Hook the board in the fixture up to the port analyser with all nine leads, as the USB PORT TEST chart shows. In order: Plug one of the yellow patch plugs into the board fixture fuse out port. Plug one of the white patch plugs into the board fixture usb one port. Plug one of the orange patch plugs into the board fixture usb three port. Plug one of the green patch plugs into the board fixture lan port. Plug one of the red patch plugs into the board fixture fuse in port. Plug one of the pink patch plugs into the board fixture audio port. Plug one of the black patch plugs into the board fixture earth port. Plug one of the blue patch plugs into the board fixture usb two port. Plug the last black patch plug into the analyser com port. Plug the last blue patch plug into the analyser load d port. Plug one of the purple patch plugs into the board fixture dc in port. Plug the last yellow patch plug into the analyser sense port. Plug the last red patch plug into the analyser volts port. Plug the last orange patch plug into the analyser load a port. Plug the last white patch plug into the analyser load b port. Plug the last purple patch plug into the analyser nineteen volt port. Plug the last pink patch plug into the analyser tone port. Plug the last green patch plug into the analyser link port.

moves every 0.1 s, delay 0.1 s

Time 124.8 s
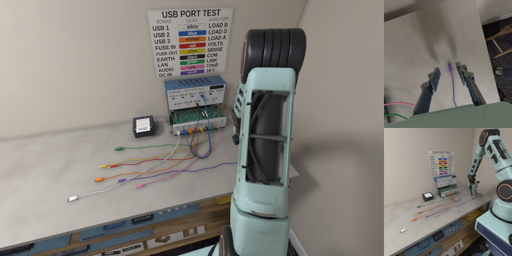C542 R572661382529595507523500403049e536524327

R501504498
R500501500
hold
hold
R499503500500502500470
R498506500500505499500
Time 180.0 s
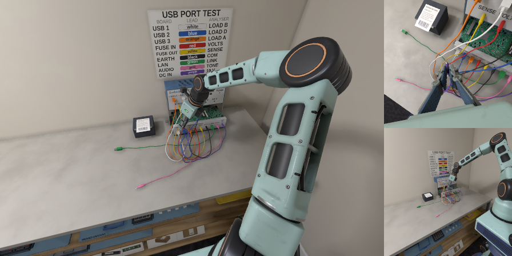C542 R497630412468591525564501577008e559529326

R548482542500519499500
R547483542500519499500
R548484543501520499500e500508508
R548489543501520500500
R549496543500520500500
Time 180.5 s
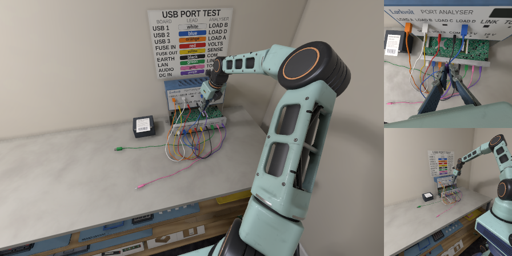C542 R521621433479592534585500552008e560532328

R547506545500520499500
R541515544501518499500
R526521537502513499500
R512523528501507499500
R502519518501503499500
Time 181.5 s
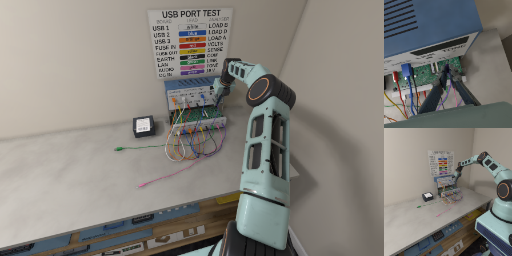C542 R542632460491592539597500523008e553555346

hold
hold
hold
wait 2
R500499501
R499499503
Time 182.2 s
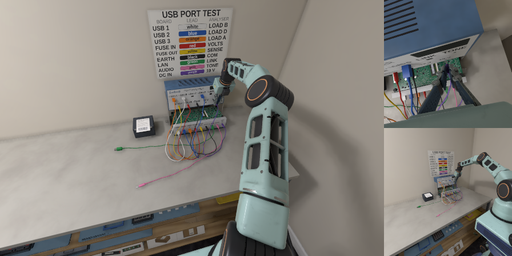C542 R541632460491592539597500523008e553556346

R498500505
R498501505
R499500505501500500500
R499500507
R498500508
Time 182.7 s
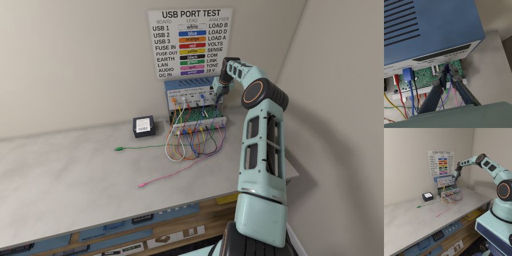C542 R541632462491592539597500523008e551558348

R498499509502500500500
R498499510
R498499510503500501500
hold
hold
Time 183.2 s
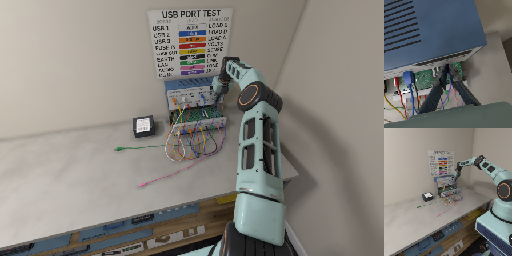C542 R540632464490592539597500523008e549561350

R500499502501500500500
R501500499
R501500498
hold
hold
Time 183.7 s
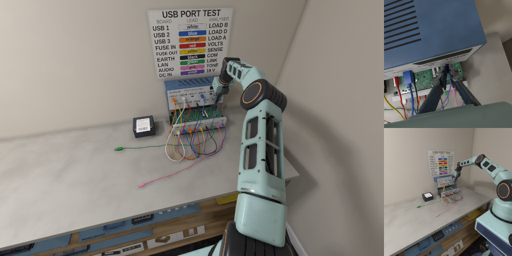C542 R541632463490591540597500523008e551559348

R500500499499500500510
R500500499499500500509
hold
hold
R500498499
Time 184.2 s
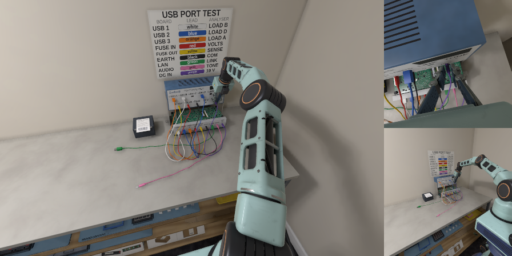C542 R541632463490591539597500523018e550559349

R500485494
R497471487500498500500
R487462475500491500500
R475464463500484500532e517459472
R466477455500480500500
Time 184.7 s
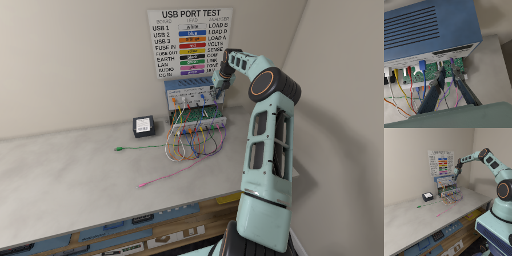C542 R537619455487591539595500532018e553549343

R460493451500477500500
R458507451499475501500
R458516450499475501500
R459520451499475501500
R458521452499476501500e513499492
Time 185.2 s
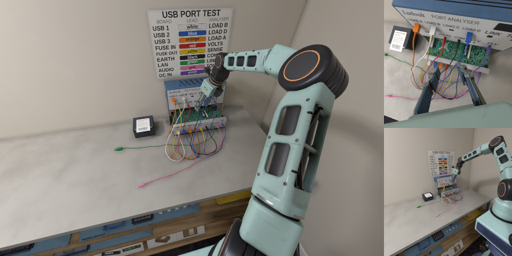C542 R515620429472591531573499569050e561533329

R459521452499476501500e512503496
R459522451500475501500
R460521452500476501500
R459521452499476501500
R460521453499476500500
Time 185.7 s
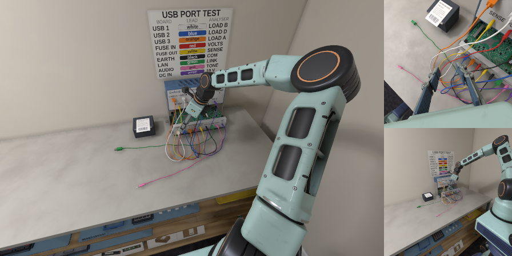C542 R493631403461591516535499593050e565533326

R460521453499476500500
R460521452499476501500
R461521452500477501500e493515516
R460521451500476501500
R460521452499476500500
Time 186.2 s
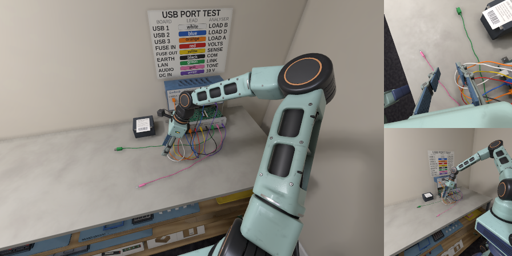C542 R468644375458591495486499599050e561540334

R461523453499478500500
R463525455500480500500
R470526463500485501500
R478526473500491501500
R487522483
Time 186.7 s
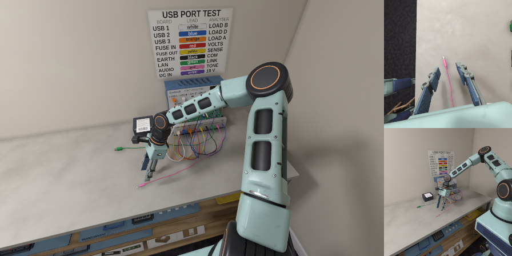C542 R451657355462591482457500590050e549546343

R493516491500499500500
R497509496
R498504498
hold
hold
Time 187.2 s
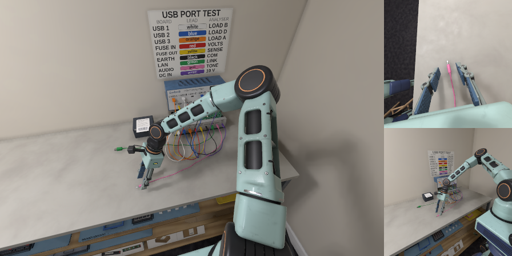C542 R448663351462591481454500589050e544549346

hold
R501503500498502503470
R501506500497503505500
R501509501498503504500
R500511500499501502476
R500510499
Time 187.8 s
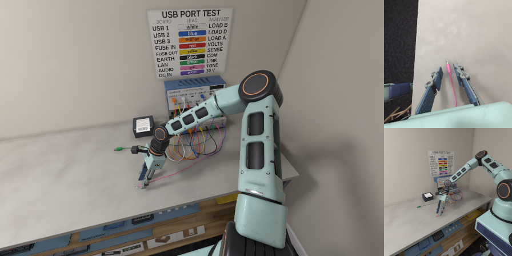C542 R448665351457588480457500591028e547553347

R500507500500500500483
hold
R500501500
hold
hold
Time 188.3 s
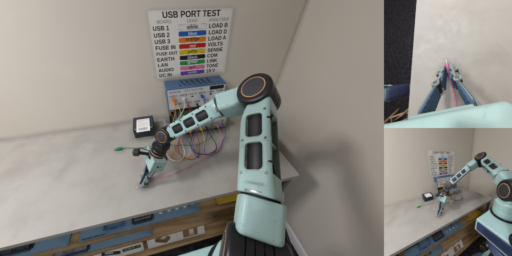C542 R448668351456588479457500591009e547555348

hold
hold
hold
R501484501
R504468504500502500500
R514458514500507500500e522479483
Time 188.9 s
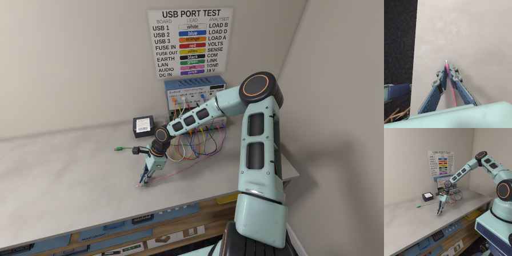C542 R449664351456588480458500591008e548554347

R524459525499512500500
R535466535499517500500
R540476540499520500500
R541481542500521500500
R542482544500521500500
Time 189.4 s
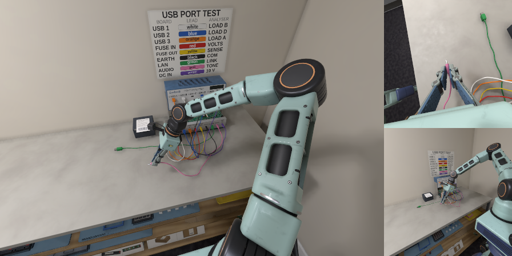C542 R467645370452588495490500599008e565540332

R542482543500521500500
R542482543500521500500
R542482543500521500500
R542483543500522500500e508491485
R542483543500522499500e505491488
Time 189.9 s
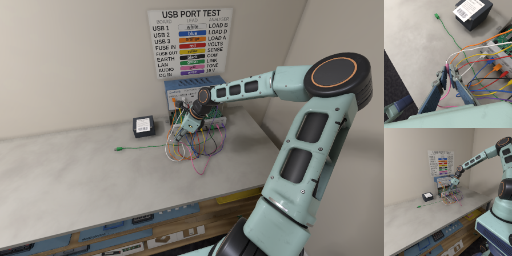C542 R488636391453588511525501597008e571536324

R542482542500521499500
R542482542501521499500
R542482542501521500500
R541482543500521500500
R542482543500522500500
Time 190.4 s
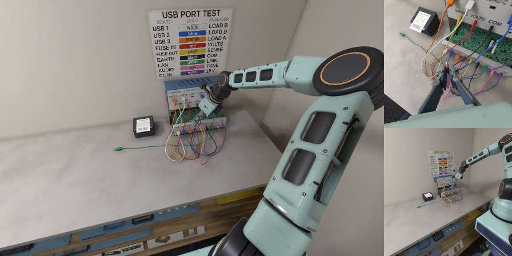C542 R512626414462588529562501579008e572532320

R541482542501522499500
R542482543501522499500
R542482544501522499500
R541484543500521499500e490509515
R540486544500521499500
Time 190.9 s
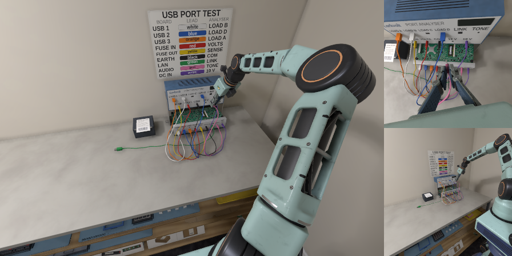C542 R535616437476588542588501548008e567532323

R537492545501520500500
R525503540501514499500
R511513529501508499500
R502515519
R499511511
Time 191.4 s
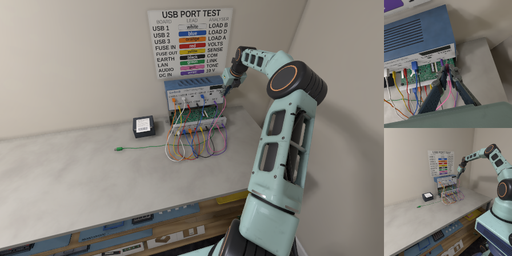C542 R549616456488588546597501523008e561543336

R498506507
R498502505
R499501504
R500500503
hold
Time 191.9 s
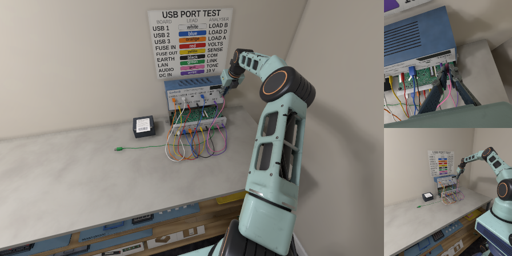C542 R549618460489588547597500523008e559548340

hold
R499500500
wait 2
R499500501
R499500502
R499500504
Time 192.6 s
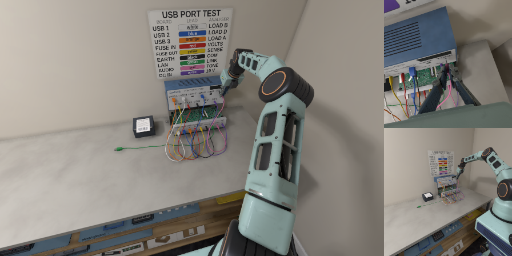C542 R548618461488588547597500523008e558548341

R499500505
R498500505
R498499506
R498500507
R498500508501500500500
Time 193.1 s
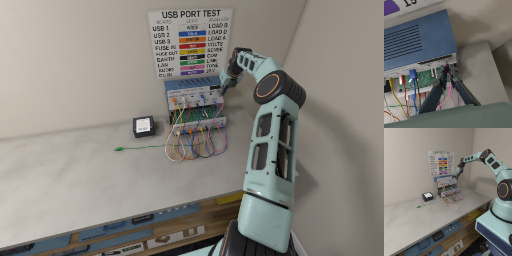C542 R548618463489588546597500523008e556551343

R498500508502500500500
R497500508
R497500510
R497499511503500501500
hold
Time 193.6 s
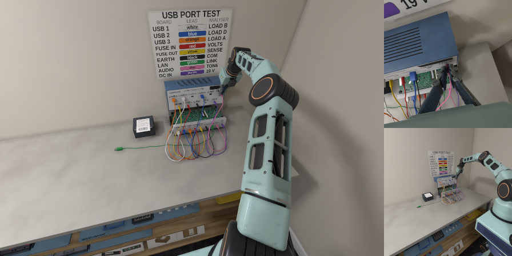C542 R547618465489588546597500523008e554554345

R498499507
hold
hold
R499500503501500500500
R499500499500500500500
R500500498
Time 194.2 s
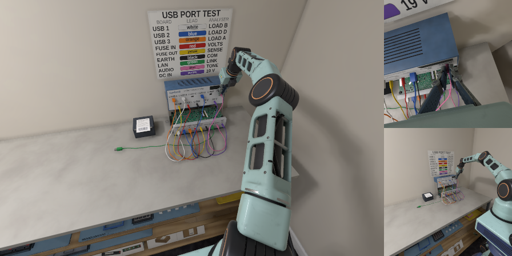C542 R547618465489588546597500523008e555554345

R500500498500500500500
hold
hold
R500500499500500500510
R500500498500500500509
hold
